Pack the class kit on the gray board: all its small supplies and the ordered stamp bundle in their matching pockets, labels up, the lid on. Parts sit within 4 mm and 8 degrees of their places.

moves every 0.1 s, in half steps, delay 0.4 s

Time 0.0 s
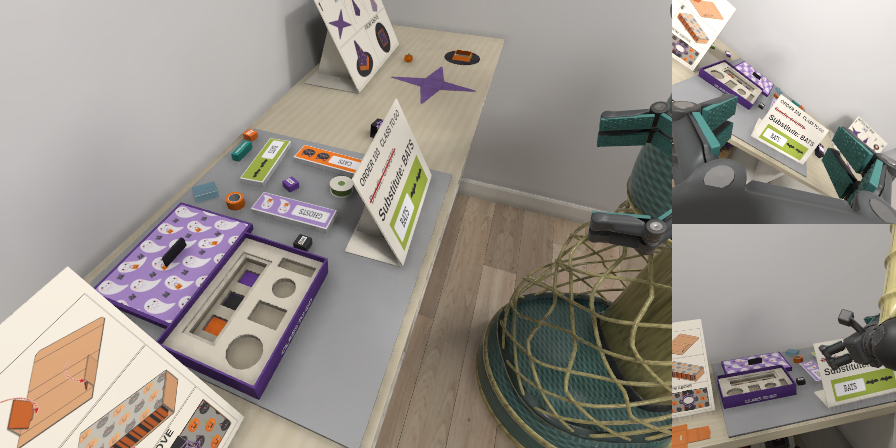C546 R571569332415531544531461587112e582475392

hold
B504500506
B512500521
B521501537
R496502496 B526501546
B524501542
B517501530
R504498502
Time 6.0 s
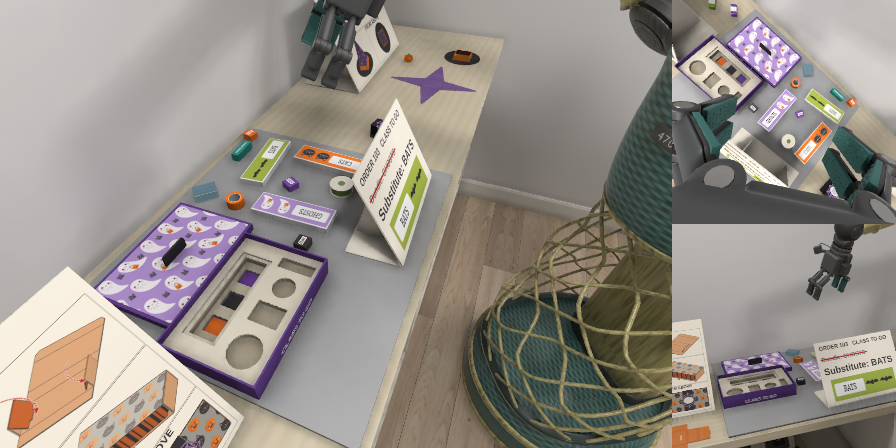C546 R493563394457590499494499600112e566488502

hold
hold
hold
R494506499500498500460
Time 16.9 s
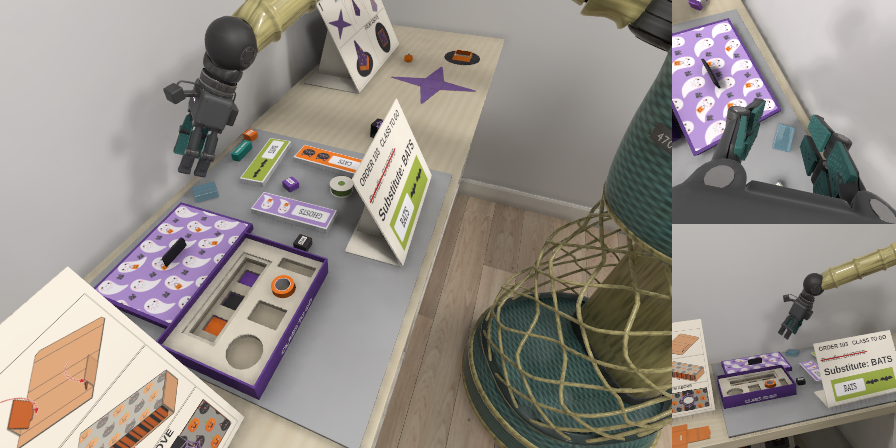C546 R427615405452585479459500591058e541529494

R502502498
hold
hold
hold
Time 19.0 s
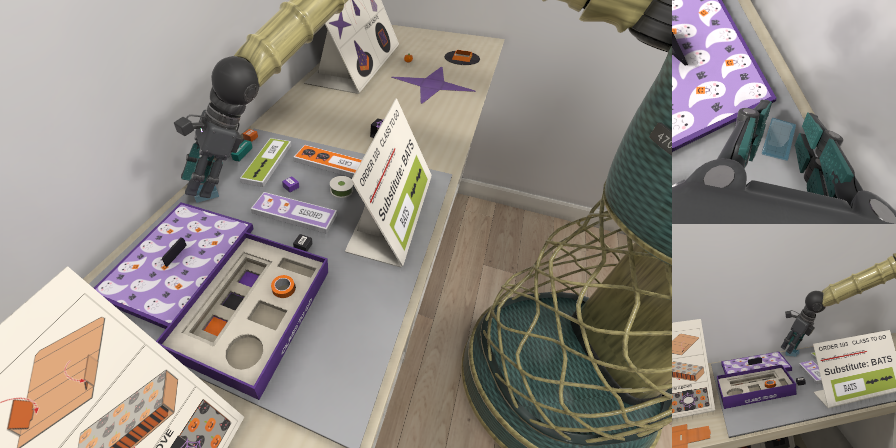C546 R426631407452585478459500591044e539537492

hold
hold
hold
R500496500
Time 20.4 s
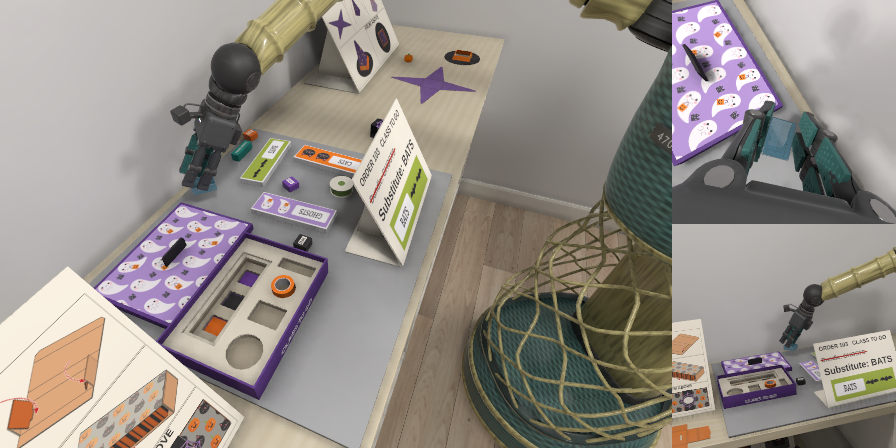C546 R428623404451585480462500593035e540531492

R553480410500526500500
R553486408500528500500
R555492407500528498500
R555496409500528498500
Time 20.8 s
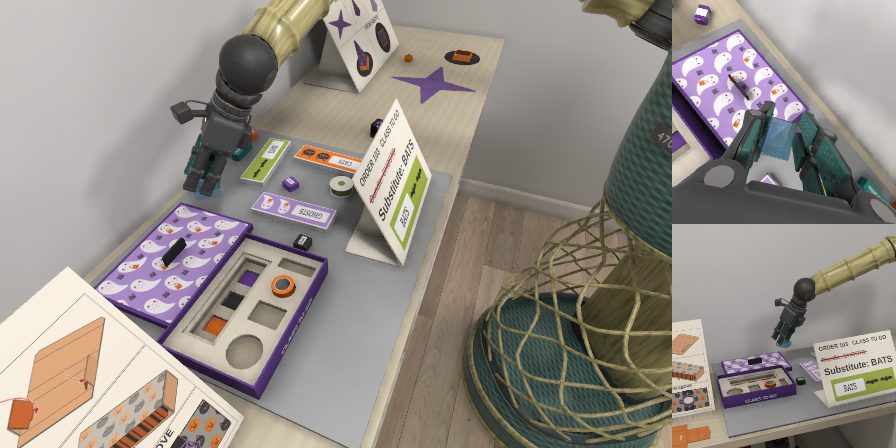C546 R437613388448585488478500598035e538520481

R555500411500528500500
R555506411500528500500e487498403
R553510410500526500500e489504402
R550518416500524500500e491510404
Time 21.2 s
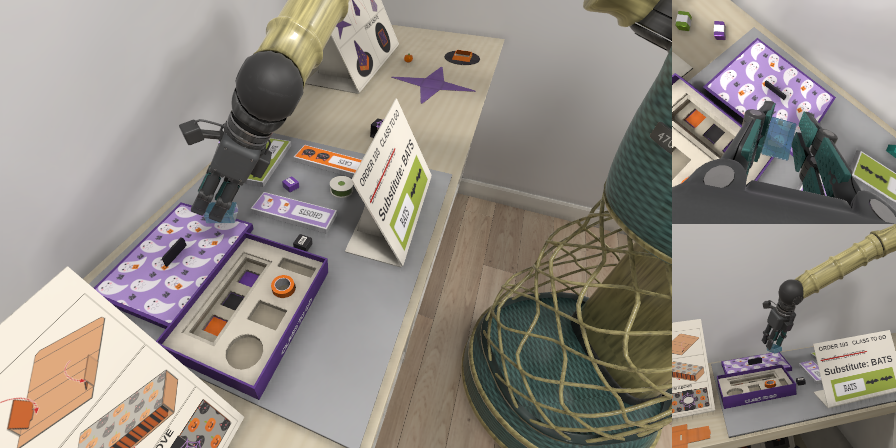C546 R448609368447585499499500600035e534514464

R547526424500524500500
R537530436500520500500
R527532453500514500500
R518530472500508500500
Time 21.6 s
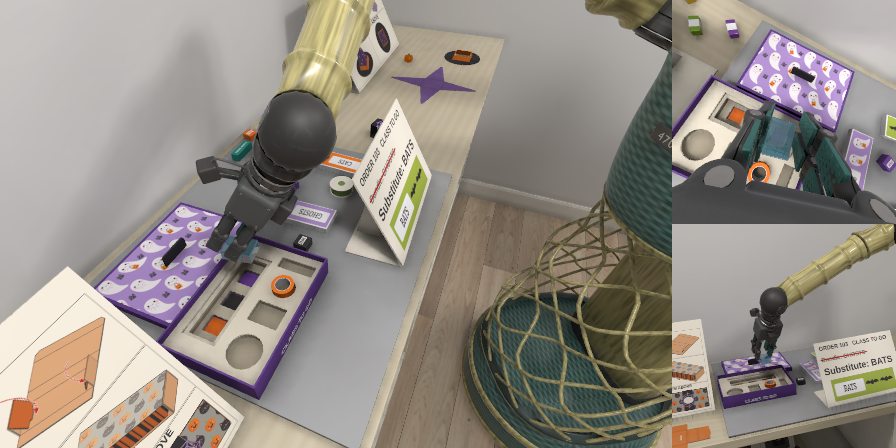C546 R461610346448585512523500597035e531513442

R510524485500504500500
R503514494
R502508498
hold
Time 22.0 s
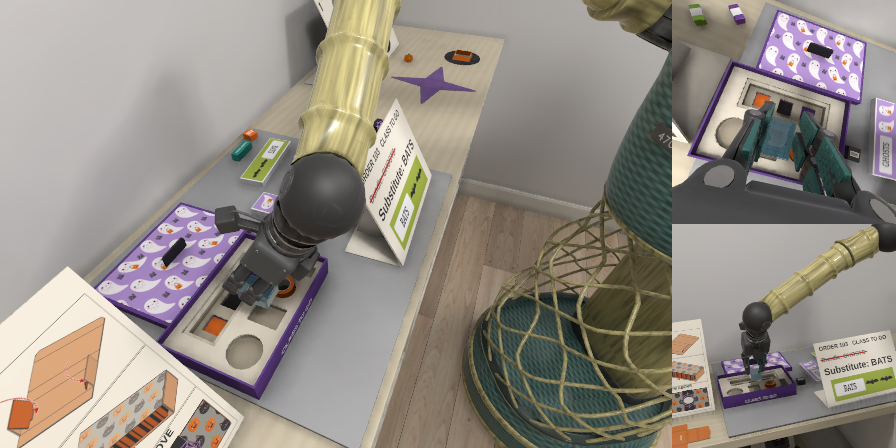C546 R469616331451585520538500593035e529517425

hold
R500500500
hold
hold
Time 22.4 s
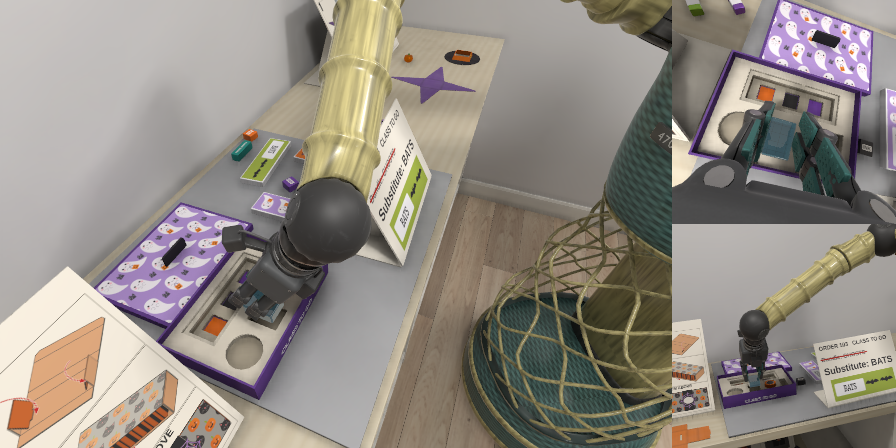C546 R471620329451585521539500592035e529519422

hold
R502506500
R502512500500498500500
R500514500
R500514500
R500518498
R500520498
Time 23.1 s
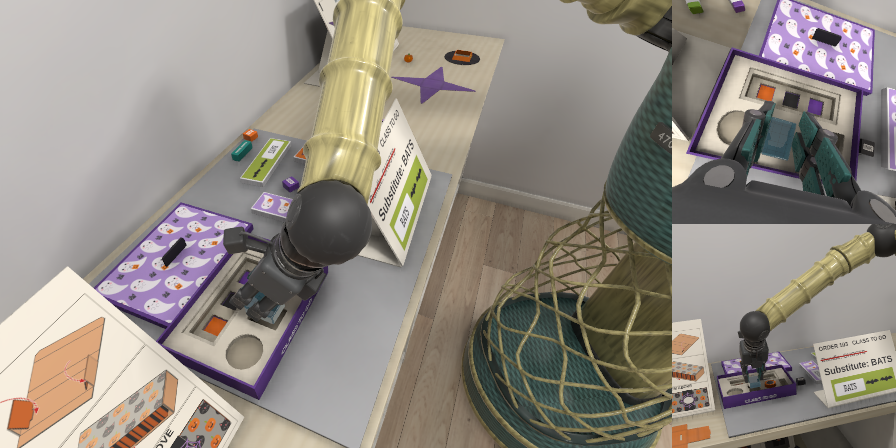C546 R471621329451585521539500592035e529519422

R500516500
R502510500
R502504500
hold
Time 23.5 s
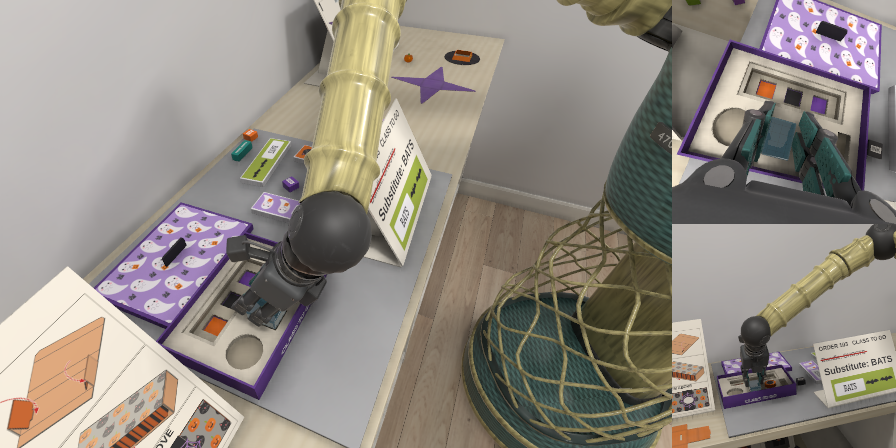C546 R471625329451585521538500592035e528521422

hold
R500504500500500500510
R500504500500500500505
hold
hold
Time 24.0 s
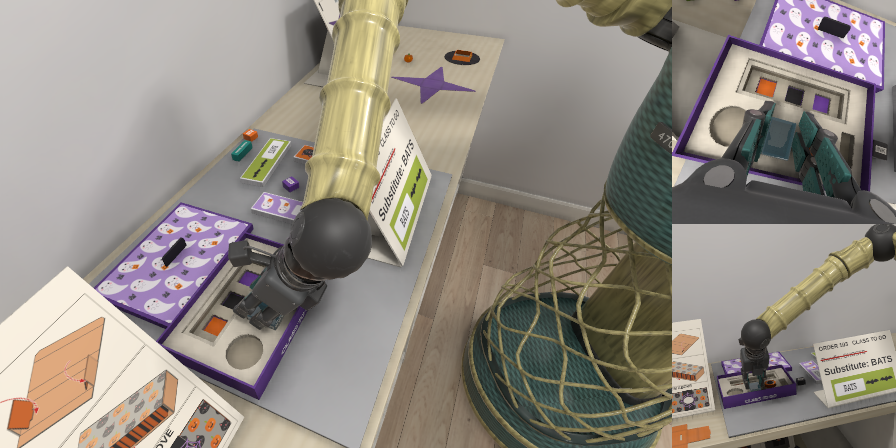C546 R471627329451584521538500592035e528523421

R500494502
R500482500
R497468508500496500500
R487456522500490500500
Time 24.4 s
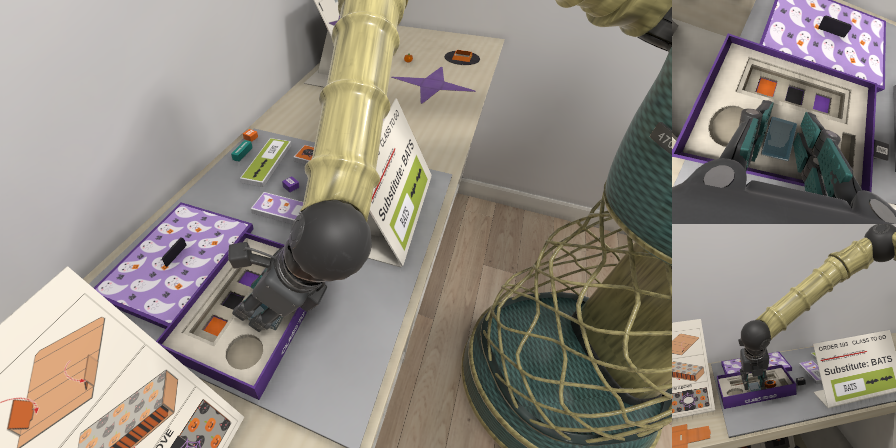C546 R471627329451584521538500592040e528523421

R476452545498484498500
R466460572498474498500
R462468590500466500500
R466476600500464500500
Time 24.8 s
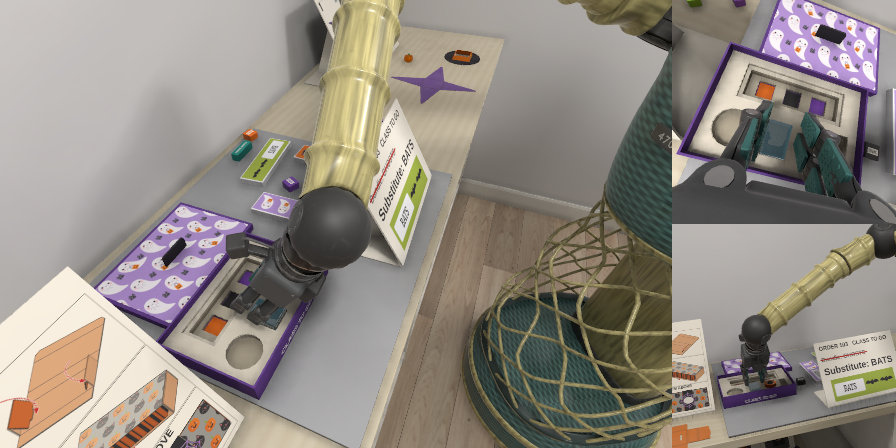C546 R470624330450584520537500593040e529521423

R474482599500464498510
R482488601500462498500
R490494602500462498500
R496496602500462498500
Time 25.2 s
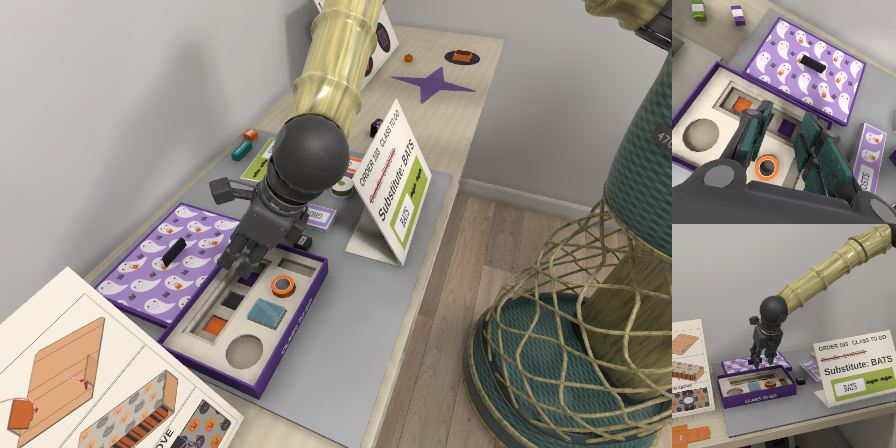C546 R464615345448585510519500598040e530514442

R505498600500462498500
R513504599500462498500
R519506599500462498500
R525510600500464498500e557526615
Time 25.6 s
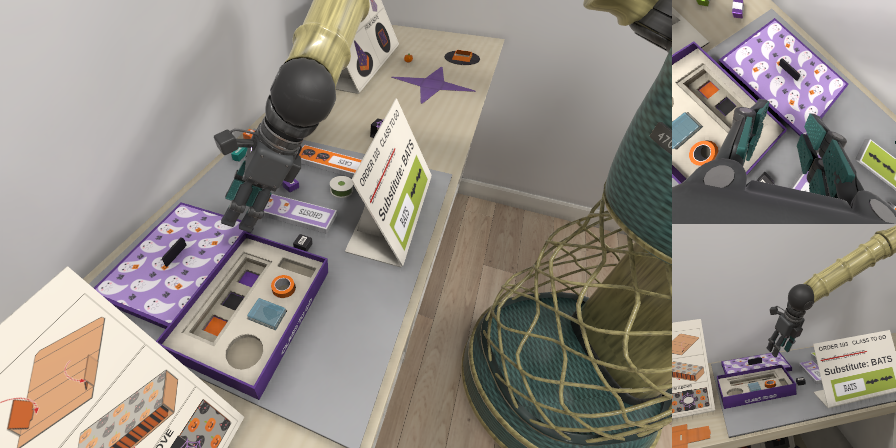C546 R460612370449586494487500599050e536513470

R533518597500464498500
R538524590500466498500
R538528576500472500500
R533534555502478500500
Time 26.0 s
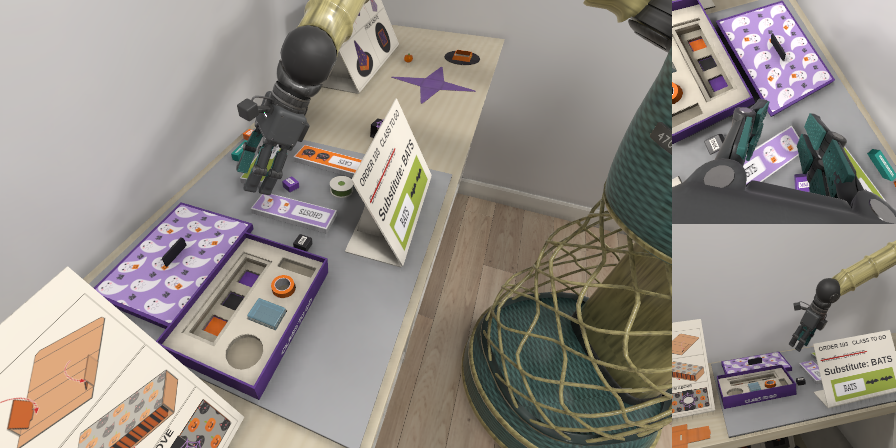C546 R463613392454586479458500591050e547515496

R522532533502486498500
R511524512
R502516500
R500508498
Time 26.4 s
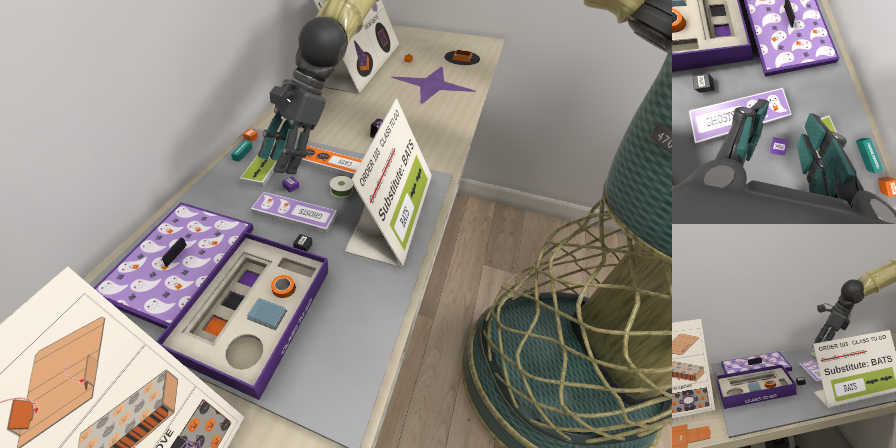C546 R472619411460586469438500579050e560522517

hold
hold
hold
hold
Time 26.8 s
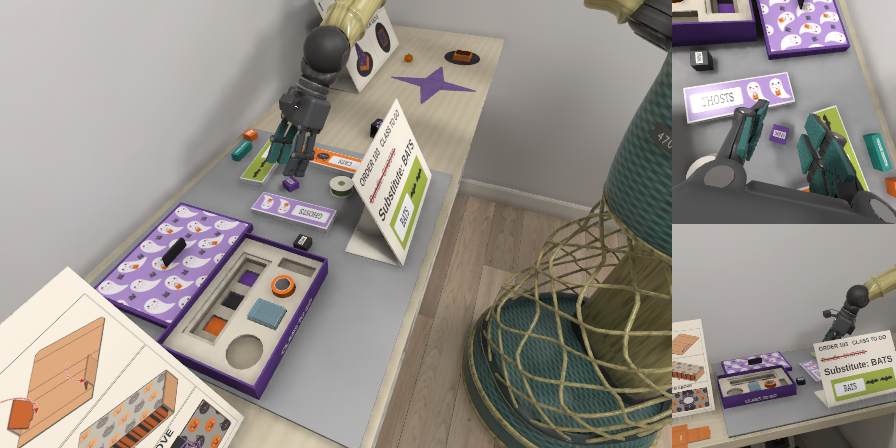C546 R474624414462587468435500576050e562525521

R500514500
R500530502500502500491
R498536502
R498532502500502500488
R500522500
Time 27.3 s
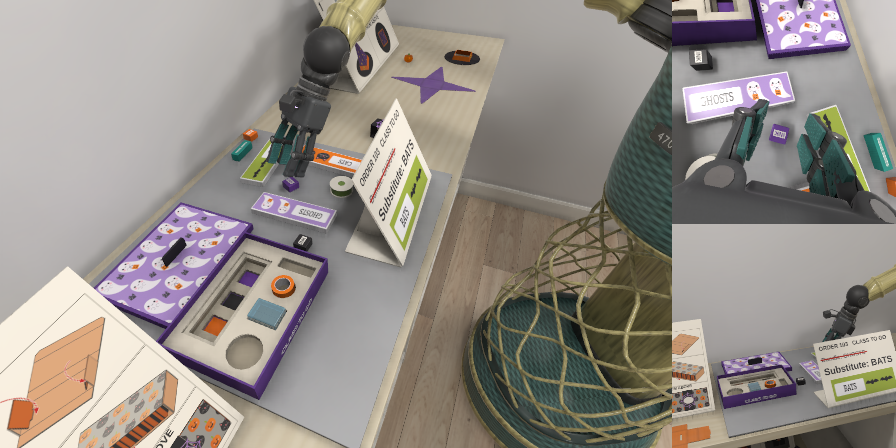C546 R474624414462587468435500576050e562525521

R500514498
hold
hold
hold
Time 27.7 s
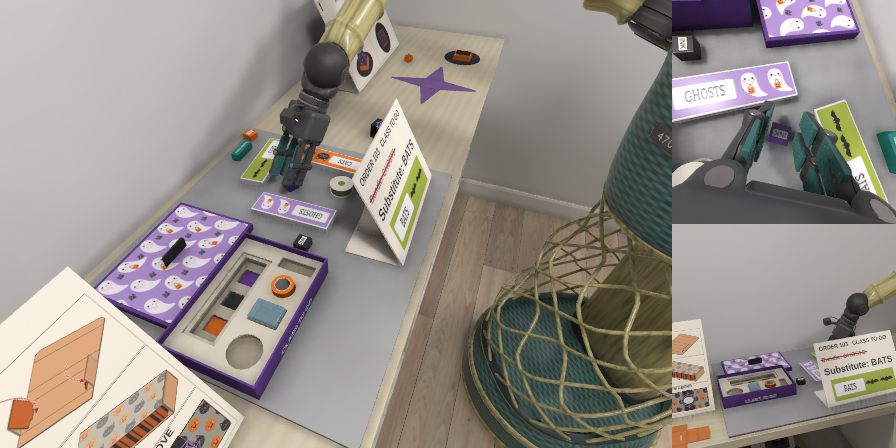C546 R473631414462587468436500577036e560528520

R502500500500500500464
hold
hold
hold
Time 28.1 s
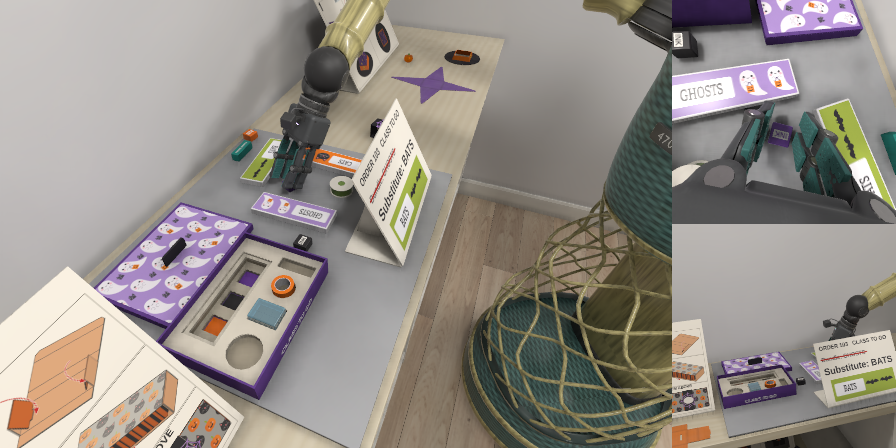C546 R473633414462587468436500577036e560529520

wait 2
R500496500
R500492498
R501480494500502500500
R499470490500506500500
R495458477500510500500
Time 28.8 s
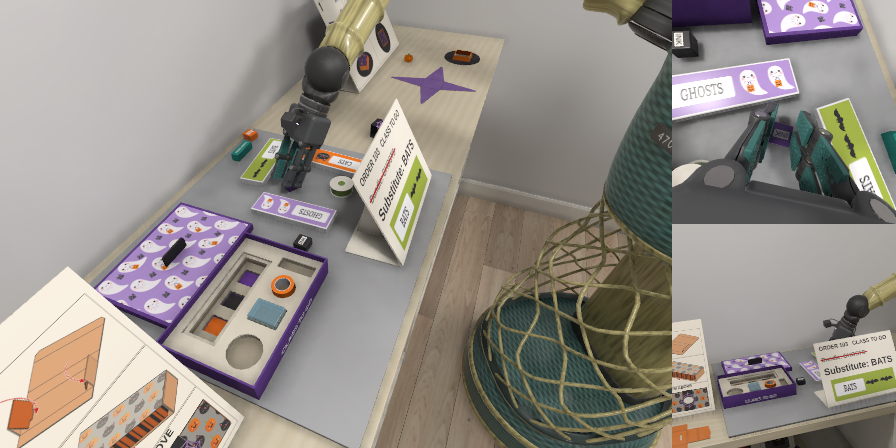C546 R474633414462587468436500577027e560529520

R493450465500516500500e487478478
R493452451502522500500
R490456440500528500500
R487464432500532500500
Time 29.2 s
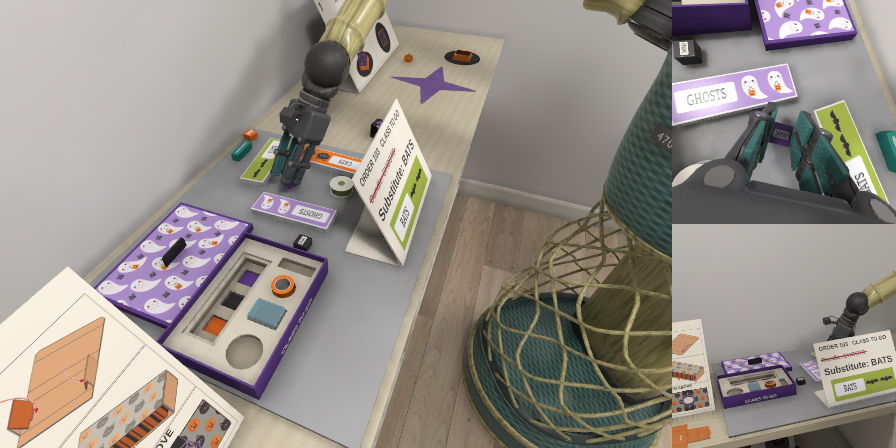C546 R473629413461587469438500578027e560527520

R486472427500534500500
R486478425500536500500
R486484427500536500500
R488488428502536502500
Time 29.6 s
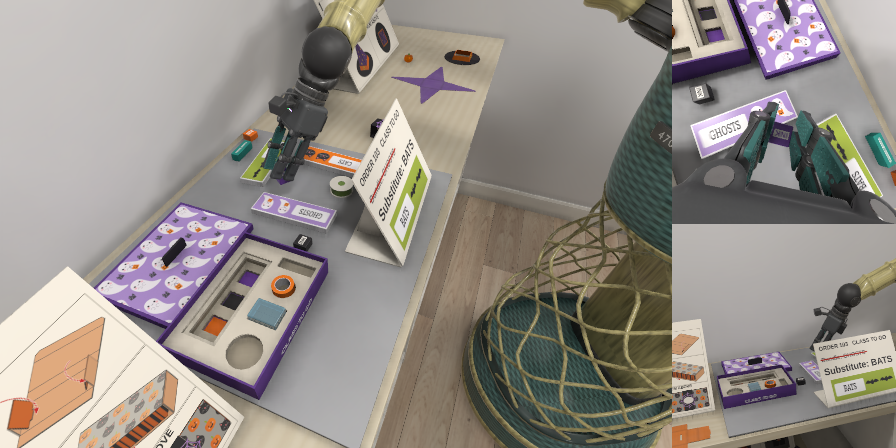C546 R471619403457587476452500587027e555521512

R488492426502534502500e460492408
R488496426500534500500
R486500427500536500500
R486502427500534500500
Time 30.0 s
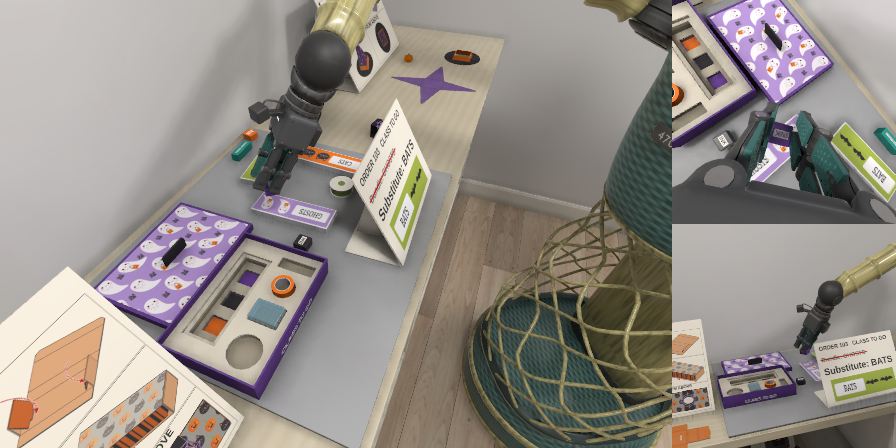C546 R468614389452587486474501596027e545515493

R487506430500534500500
R489510434500532502500
R490518438500530502500
R491522448500524500500
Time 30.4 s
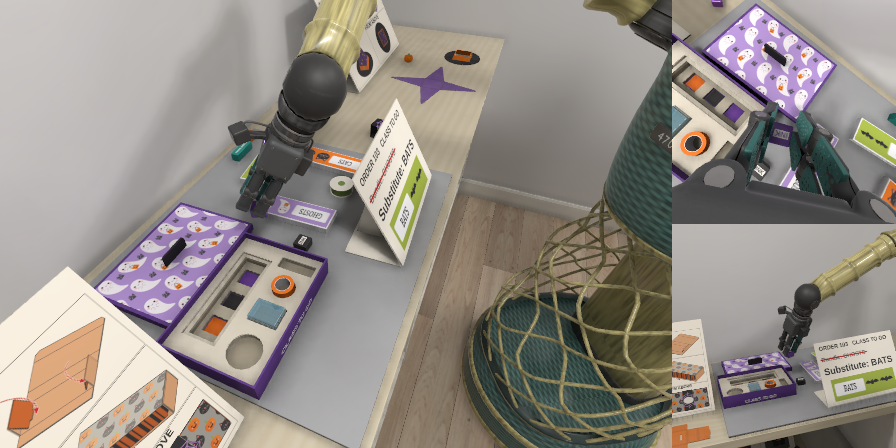C546 R464613371450587502504500600027e536514472

R493524461500518500500
R495522475500512500500
R498518488500506500500
R499512494
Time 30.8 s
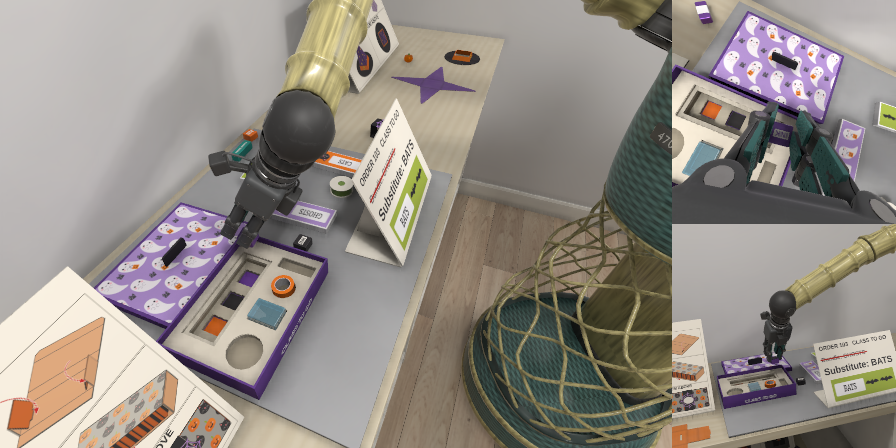C546 R462615358452587513526500597027e531516451

R500508498500500502500
R500504500
hold
hold
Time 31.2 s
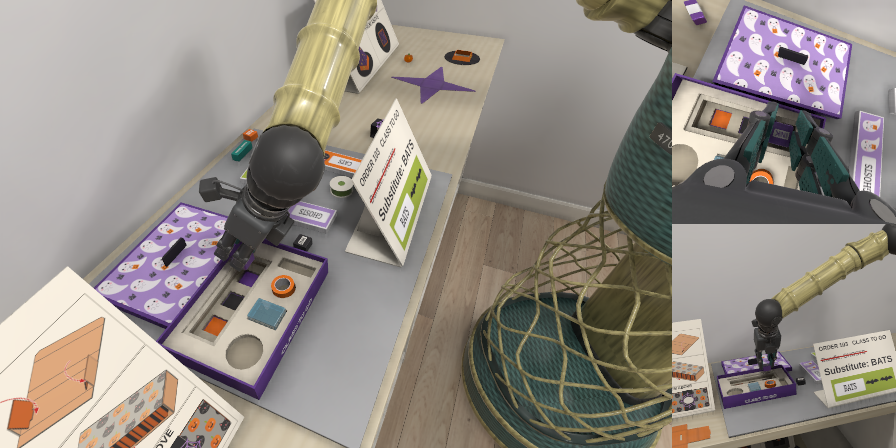C546 R460620351454587519538500593027e528520441

hold
hold
R502512500
R504524499500502500500
R502532498
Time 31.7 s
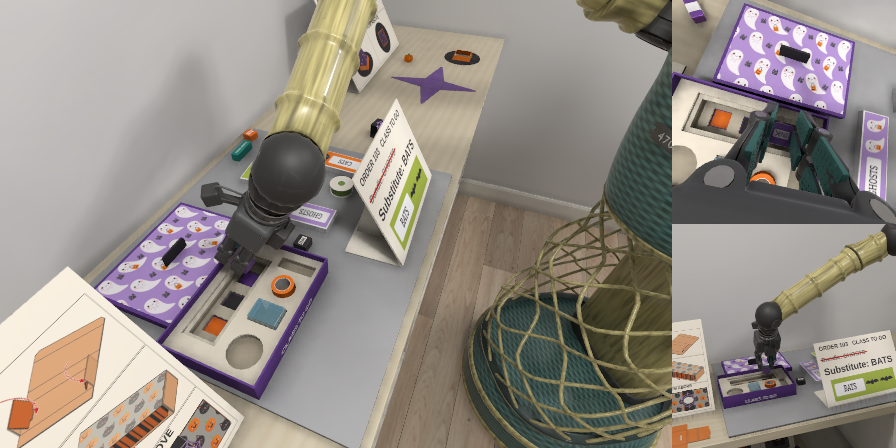C546 R460621350453586519538500592027e528521441

R500528500
R502522500
R502514500
R500514500
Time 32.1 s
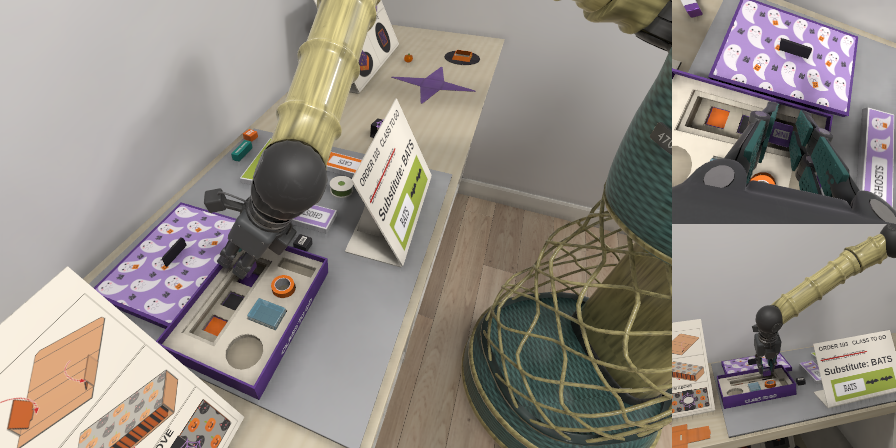C546 R460624350454586519539500592027e528522440

R500514498
R500512498
R500506500
R500502500
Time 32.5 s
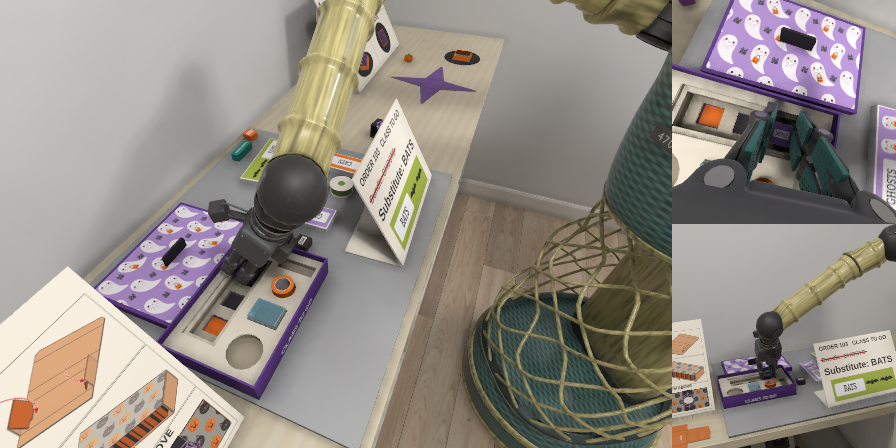C546 R460630350454586520539500592027e527525439

hold
hold
R500502500500500500510
R500502500500500500505
hold
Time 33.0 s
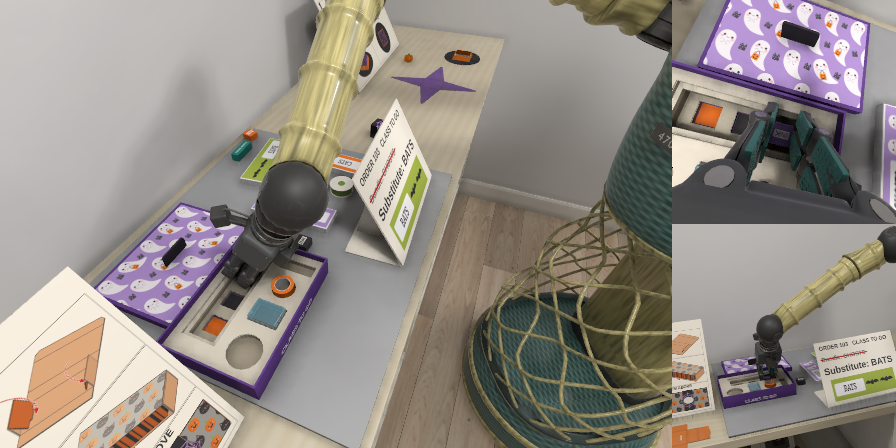C546 R460632350454586520539500592027e527526439

hold
R500494500
R500482500
R502464500
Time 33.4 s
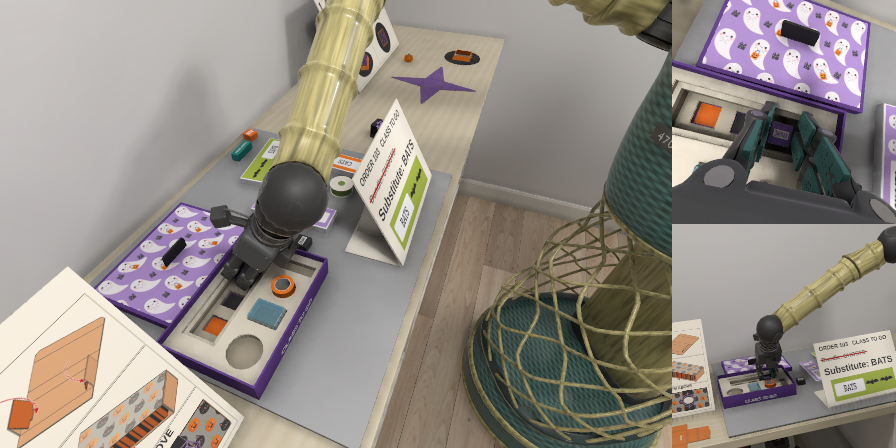C546 R460632350454586520539500592032e527526439

R501446504
R497438522
R491440551500502500500
R488450577500504500500
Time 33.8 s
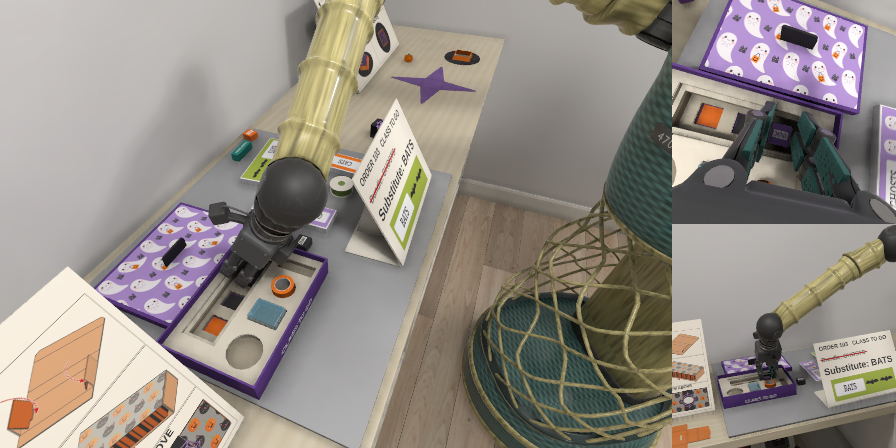C546 R460629350454586520539500592032e527525439

R483460593500504500500e517478581
R483470599500504500504e518488587
R482478603502504500500
R482484604502504500500
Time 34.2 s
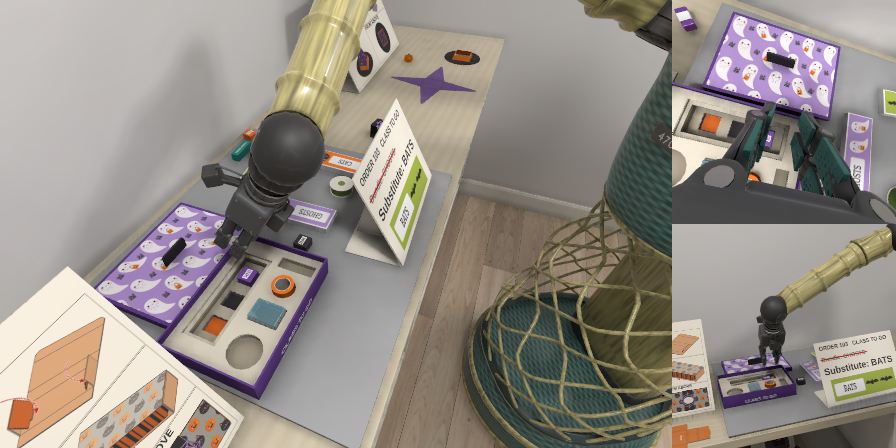C546 R459616358453586520540500592032e530518446

R484488605502504500500
R482488603500506500500
R482492604500506500500
R482496604502504502500
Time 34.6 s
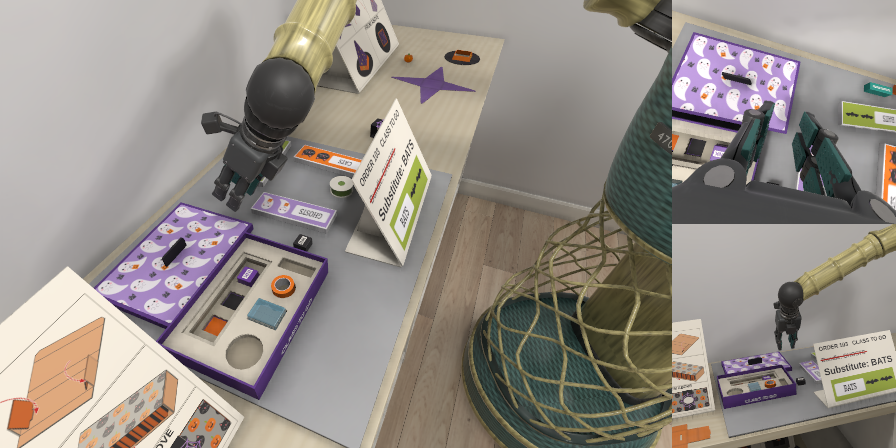C546 R455610380454586521542500591036e534514464

R482498604502504502500
R482500604
R482504604502504500500
R484506603
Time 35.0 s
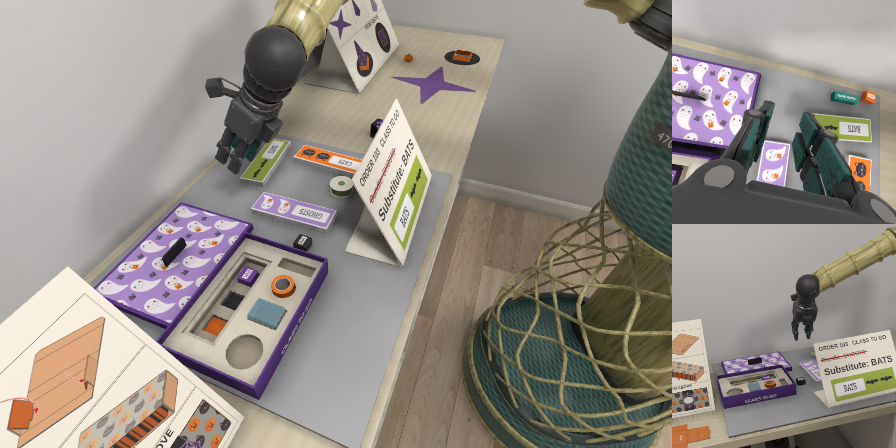C546 R452608404454586523546500589036e540513481

R482508604500504502500e532518563
R482512603500506502500e528526558
R482518604502506500500
R483524599502504500500
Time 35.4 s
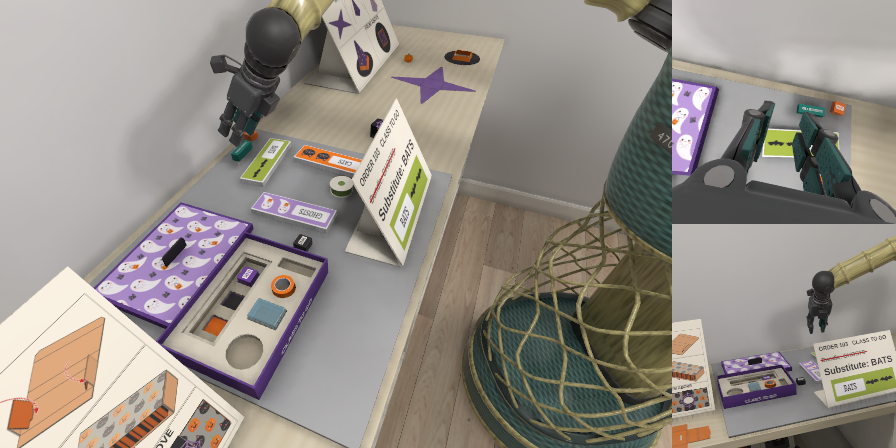C546 R448609427454585525548500588036e547514496

R486530591
R488536575500504502500
R491540553
R494536531
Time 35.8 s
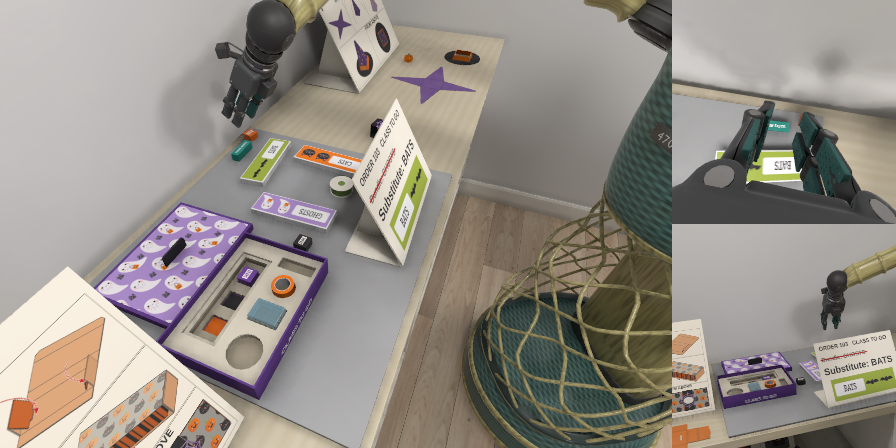C546 R444612451455585527551500586036e554519509

R498524512
R502512500
R503504496
R500502498502500500500
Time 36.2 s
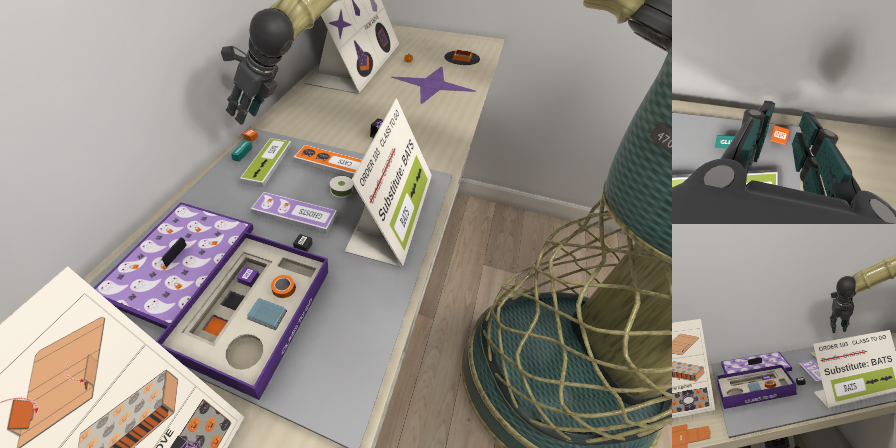C546 R442621466455585528553500585036e558524515

hold
hold
hold
R503512496500502500500
